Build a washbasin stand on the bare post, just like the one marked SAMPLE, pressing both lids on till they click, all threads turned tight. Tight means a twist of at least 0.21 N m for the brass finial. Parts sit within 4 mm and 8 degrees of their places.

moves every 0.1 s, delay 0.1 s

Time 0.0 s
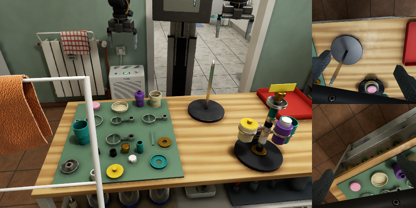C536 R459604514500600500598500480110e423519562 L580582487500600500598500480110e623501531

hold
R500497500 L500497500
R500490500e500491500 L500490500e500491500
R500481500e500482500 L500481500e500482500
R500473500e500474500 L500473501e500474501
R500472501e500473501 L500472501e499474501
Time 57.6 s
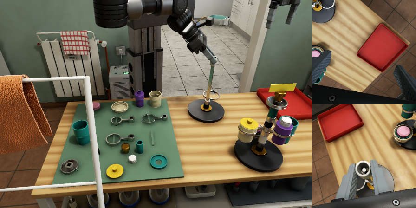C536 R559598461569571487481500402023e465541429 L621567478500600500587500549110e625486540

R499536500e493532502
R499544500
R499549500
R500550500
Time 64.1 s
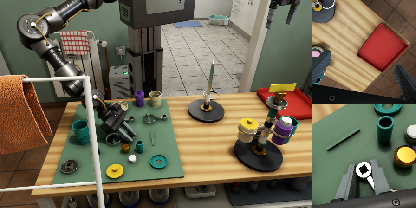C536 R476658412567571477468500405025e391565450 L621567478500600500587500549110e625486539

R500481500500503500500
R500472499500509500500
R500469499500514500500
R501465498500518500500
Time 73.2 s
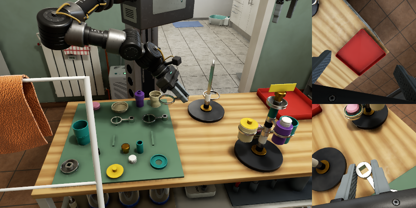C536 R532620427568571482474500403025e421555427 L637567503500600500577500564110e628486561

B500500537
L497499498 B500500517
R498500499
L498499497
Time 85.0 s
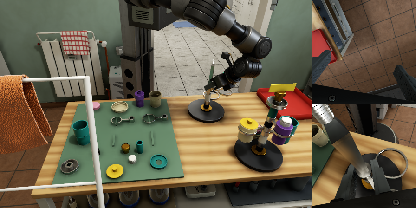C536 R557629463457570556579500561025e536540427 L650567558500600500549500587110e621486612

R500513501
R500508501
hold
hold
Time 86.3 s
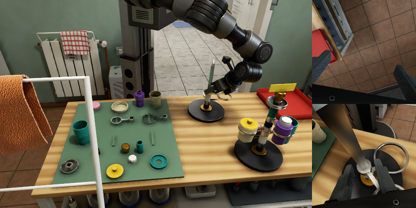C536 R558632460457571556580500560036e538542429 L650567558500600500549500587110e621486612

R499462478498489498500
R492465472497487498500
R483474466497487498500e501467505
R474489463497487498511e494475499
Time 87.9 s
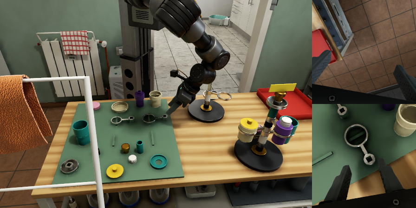C536 R512646443446584510519500598047e514542415 L650567558500600500549500587110e621486612

R493508506
hold
hold
R500508500e498508500
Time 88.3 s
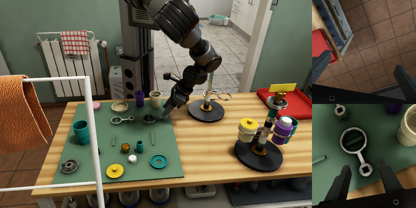C536 R508650445447585507513500599047e514545415 L650567558500600500549500587110e621486612

R500516500499499500500e497519501
R499520500
R500519500
R500515500
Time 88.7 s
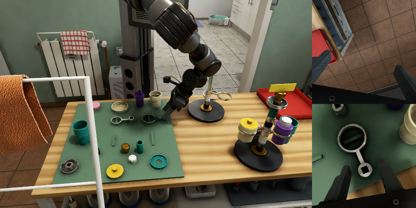C536 R508654445447585506512500599047e513550416 L650567558500600500549500587110e621486612

R500510500
hold
hold
R500500500
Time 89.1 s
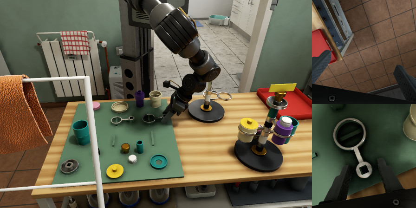C536 R508659445447585506512500599047e514554417 L650567558500600500549500587110e621486612

R500500500500500499460
R500500500500500500460
R500500500500500500460
R500500500500500500460
R500500500500500500473
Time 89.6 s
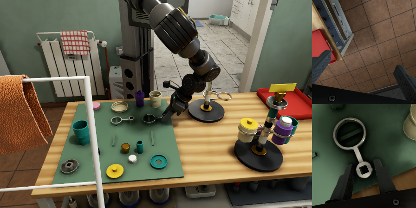C536 R508659445447585506512500599034e514554417 L650567558500600500549500587110e621486612

hold
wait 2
R500490500500501500500
R501479501500502500500
R505467503500504500500
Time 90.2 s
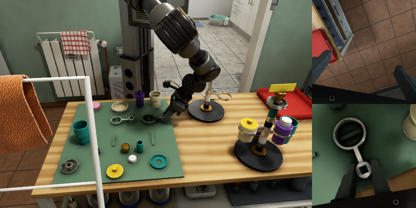C536 R508659445447585506512500599024e514553416 L650567558500600500549500587110e621486612

R509461506500507500500
R516454509500510500500e497468496
R521450511500511501500e500466498 Le500500499
R525449512501511501500e503465500
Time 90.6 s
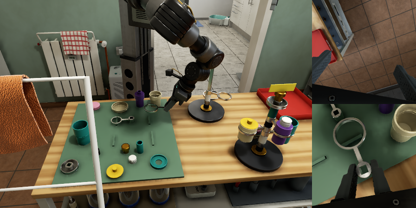C536 R511644447449585510520500598024e511543414 L650567558500600500549500587110e621486612

R528450513501511501500e508461504
R530451515500512500500e510459507
R531452515500512500500
R531453516500512501500
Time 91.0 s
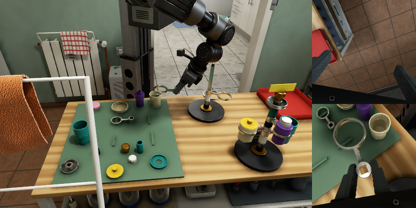C536 R522624452451585518535500594024e513529415 L650567558500600500549500587110e621486612

R532453516501511501500e510463511
R533455516501511500500e512463514
R535456516500511500500e511466514
R535459517500511500500
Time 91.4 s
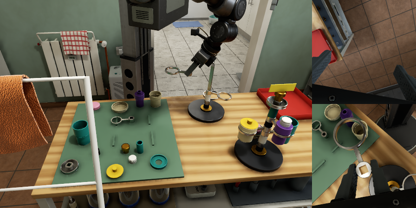C536 R534607458454585525548500588024e517515419 L650567557500600500549500587110e621486612

R533463516500510500500
R529472514501509500500
R524481511501507500500
R518493508500505500500
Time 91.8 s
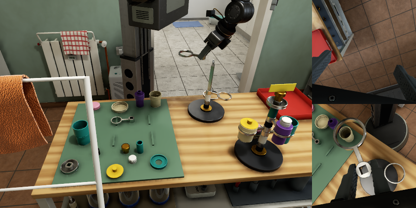C536 R546592464458585531560500580024e521507424 L650567558500600500549500587110e621486612

R512502505500504500500
R506505503
hold
hold
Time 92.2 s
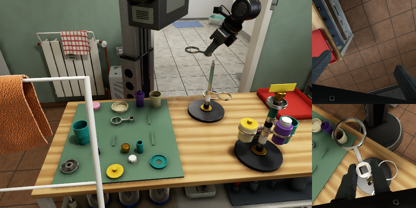C536 R552591466459585534564500577024e524508425 L650567558500600500549500587110e621486612

hold
hold
hold
R506500496
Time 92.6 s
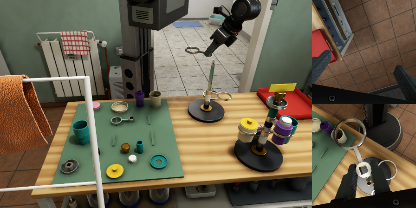C536 R552591466460585534564500577024e524508425 L650567558500600500549500587110e621486612

R511501491500499500500
R513503490
R511506492500499501500
R507510495
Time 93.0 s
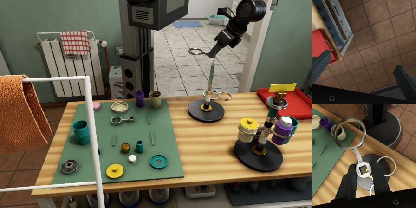C536 R556592463459585534564500577024e526508427 L650567558500600500549500587110e621486612

R503514498
R500517499
R499519500e503508499
R500520500e503511498
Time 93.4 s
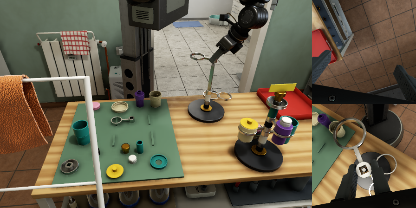C536 R557597462458584534563500577024e529511428 L650567558500600500549500587110e621486612

R500521500e504511499
R500526500
R500531500
R500538500
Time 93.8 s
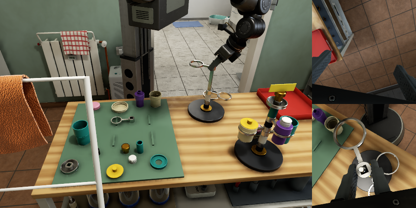C536 R557607462458584534563500577024e531515427 L650567558500600500549500587110e621486612

R500542500
R500540500
R500534500
R500525500e503521499
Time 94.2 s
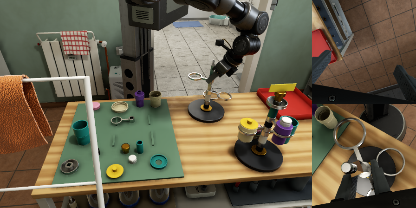C536 R557620462458584534563500577024e534526427 L650567558500600500549500587110e621486612

R500519501e501520498
R500514500e501514499
R500511500
R500506500
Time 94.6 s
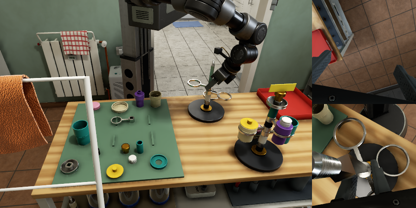C536 R557629462458584534563500577024e535534427 L650567558500600500549500587110e621486612

hold
hold
hold
hold
R500501500500500500512
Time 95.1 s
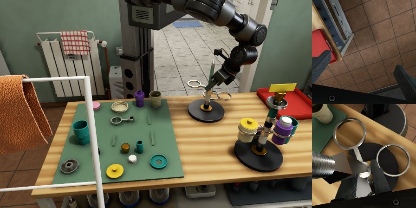C536 R557630462458584534563501577024e536535427 L650567558500600500549500587110e621486612

hold
hold
hold
R504498497
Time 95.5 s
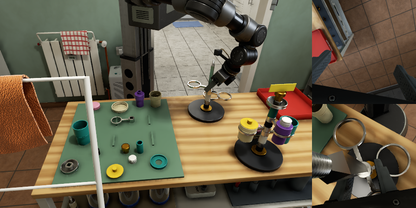C536 R557630462458584534563501577036e536535428 L650567558500600500549500587110e621486612

R511495491
R518492486
R521491483
R516491482500502499500
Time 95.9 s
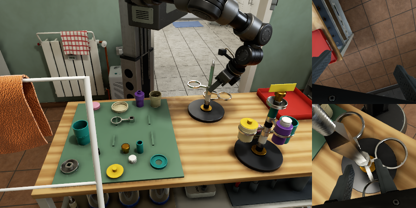C536 R560629459458584534563500577036e538534429 L650567558500600500549500587110e621486612

R504493482500504500500
R488495480500507500500
R475498478500509500500
R463500475500512500500
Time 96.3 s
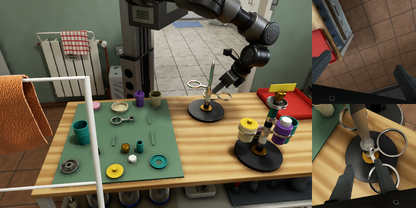C536 R562626451461584536568500573036e538532429 L650567558500600500549500587110e621486612

R455502473500514500500e445500467
R450504472500516500500e438500468
R448505473500516500500e435501471
R446506474500516500500e433504476
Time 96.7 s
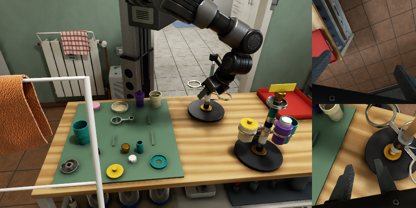C536 R545627441468585543581500559036e518532417 L650567558500600500549500587110e621486612

R446506475500516500500e434504482
R447507475500516500511
R446508475500517500500
R447509476500516500500e435513495
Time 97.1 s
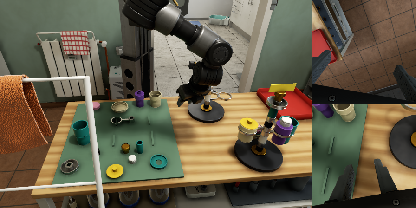C536 R524630431479585549592500540036e492534409 L650567558500600500549500587110e621485612

R446508475500516501500
R446509475500516501500
R446509476500516500500
R446510477499516500500
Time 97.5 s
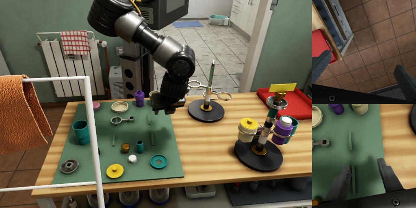C536 R504633422489584553598500519047e469538409 L650567558500600500549500587110e621486612

R446510477499516500500
R446510476500517501500
R446511476500517500500
R447511476500516500500
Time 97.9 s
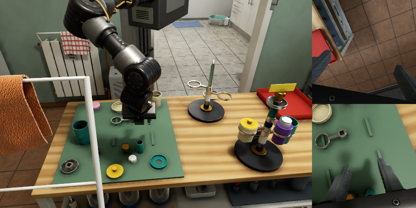C536 R483637413501584553600500497047e450541413 L650567558500600500549500587110e621486612

R447512477500516500500
R447513477500516501500
R448514477499516501500
R451514478499515501500
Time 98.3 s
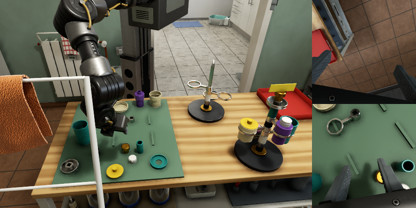C536 R463642404513584552597500476047e442543416 L650567558500600500549500587110e621486612

R456514480499513500500e503514500
R465514485500511500500
R473515489500509500500
R481512493500506500500
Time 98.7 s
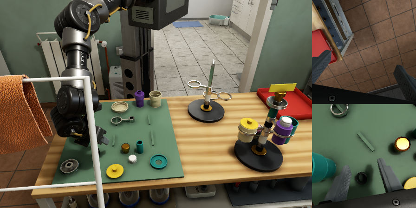C536 R447647397521584549592500460047e443547416 L650567558500600500549500587110e621486612

R494506497499502500500
hold
L500500501
hold
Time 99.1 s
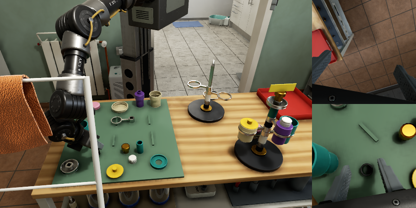C536 R444649396523585548590500457047e443550416 L650567558500600500549500587110e621486612

R500501500
R500508500
R501516500
R502520500
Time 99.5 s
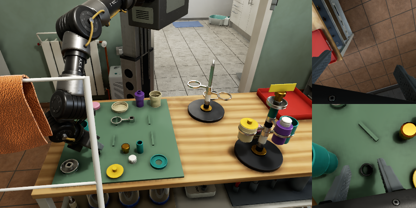C536 R444650395523585548590500457047e443550416 L650567558500600500549500587110e621486612

R501519500
R500515500
R500510501
R500505500
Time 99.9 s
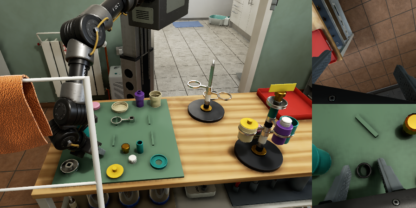C536 R445657396523585548590500457047e446555416 L650567558500600500549500587110e621486612

hold
hold
R500500500500500500460
R500500500500500500460
R500500500500500500460
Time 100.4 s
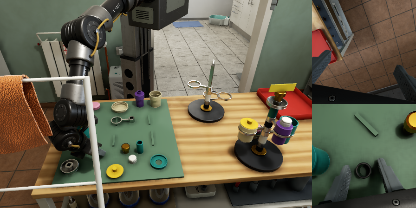C536 R445659395523585548590500457047e446556416 L650567558500600500549500587110e621486612

R500500500500500500465
hold
hold
hold
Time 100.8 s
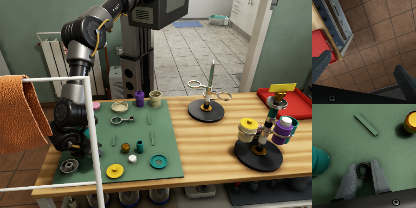C536 R445659395523585548590500457024e446556416 L650567558500600500549500587110e621486612

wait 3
R501489500
R504479501
R513470504
R524469508
R536466512
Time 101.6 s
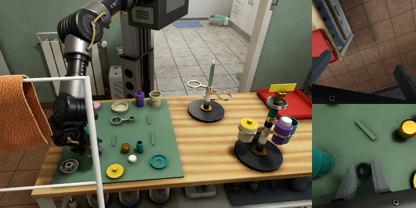C536 R446654395523585548590500457024e444551416 L650567557500600500549500587110e621486612

R544466514
R550466517
R551468518
R552470520
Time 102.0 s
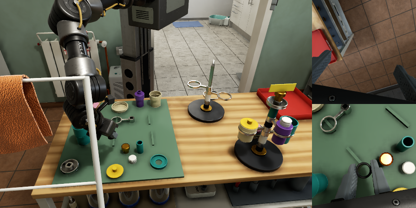C536 R462640401523585548590500457024e437542418 L650567558500600500549500587110e621486612

R551471520501499500500
R548473521501493500500
R543475520500487500500
R532482515500486500500
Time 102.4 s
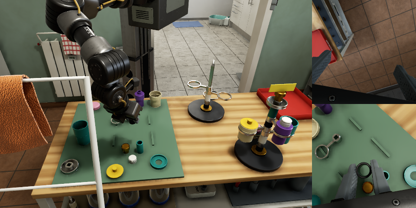C536 R479630407522585548591500458024e435540419 L650567558500600500549500587110e621486612

R521488510500489500500
R514493507501492500500
R512493507501493500500
R512493507501494499500
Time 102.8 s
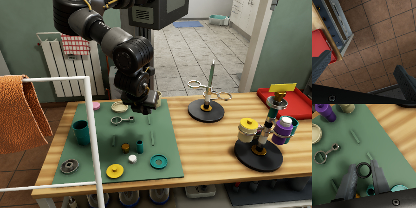C536 R491623413513585551597501474024e441540416 L650567558500600500549500587110e621486612

R513493507500494499500
R519491510500491500500e516497493
R528485515500485500500e529490490
R536480519500480500500e541479487 Le500501500
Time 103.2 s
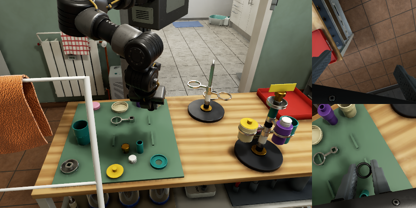C536 R496620416509585552599500483024e445540415 L650567558500600500549500587110e621486612

R539478521500479500500e547476489
R540478522500479501500e549475489
R540479524500479500500e552475493
R539479524500478500500e557472497
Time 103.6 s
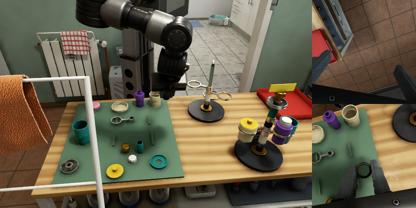C536 R510613423494585553599500510024e462532410 L650567558500600500549500587110e621486612

R539480524501478500500e559470501
R538480524501479500500e557471505
R539480525500479500500e558474509
R538481526500479500500e559473514
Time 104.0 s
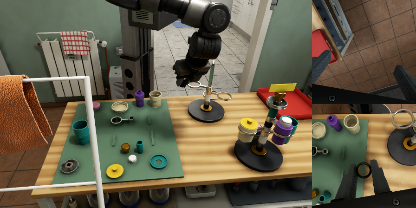C536 R525605432479585549592500538024e484521410 L650567558500600500549500587110e621486612

R539481526500479500500e560472519
R539481526501479500500e561474524
R538483527500479500500e558479527
R538484528500479499500e556480531
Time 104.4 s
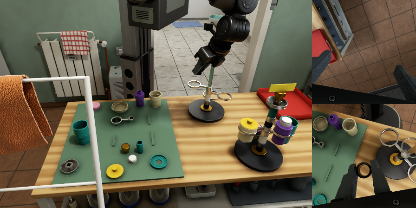C536 R540598442466585541578501562024e507511417 L650567558500600500549500587110e621486612

R538485528500479499500e555476538
R535486527501480500500e551478540
R531489525500482500500e545484539
R524495520500486500500
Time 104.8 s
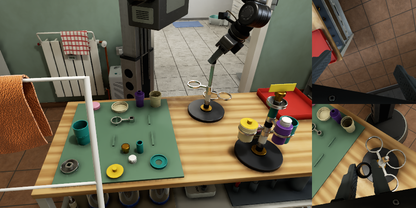C536 R555592453456585531558500582024e528503430 L650567558500600500549500587110e621486612

R518500514500489500500
R510503508500493500500
hold
R500501501
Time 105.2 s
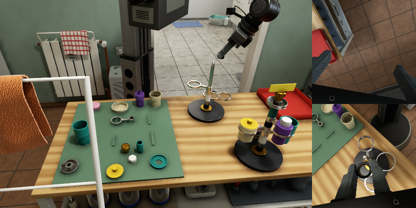C536 R563591459452585523544501590024e539501440 L650567558500600500549500587110e621486612

hold
hold
R496500502
R491500504
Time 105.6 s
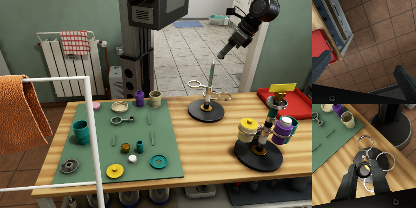C536 R562591459452585523543501590024e540501441 L650567558500600500549500587110e621486612

R488501506501500499500
R487501506
R488503505
R491505504
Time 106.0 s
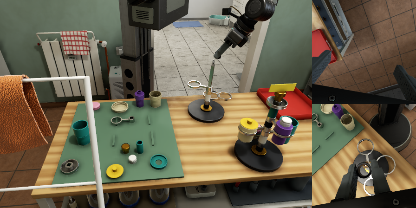C536 R559591461453585523543500590024e536501437 L650567558500600500549500587110e621486612

R495510503
R499515501
R500519500
R500521499
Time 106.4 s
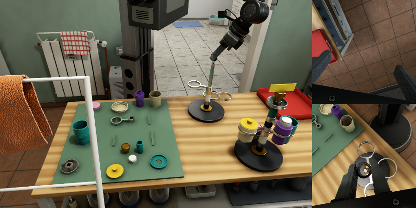C536 R556595462453585523543500590024e535504435 L650567558500600500549500587110e621486612

R500522500
R500524500e506514499
R500530500500500500500e508517500
R499536500
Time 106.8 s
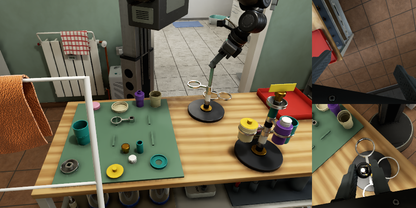C536 R556602462452585523543499590024e537510434 L650567558500600500549500587110e621486612

R500538501
R500536500e505533495
R500530500e503530495
R500523500
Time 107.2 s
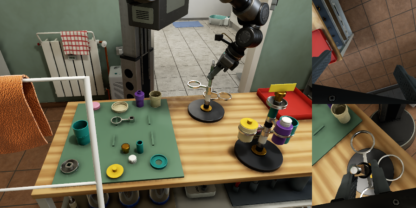C536 R557617462452585524543500590024e541520434 L650567558500600500549500587110e621486612

R500516500
R500511500
R499507500
hold
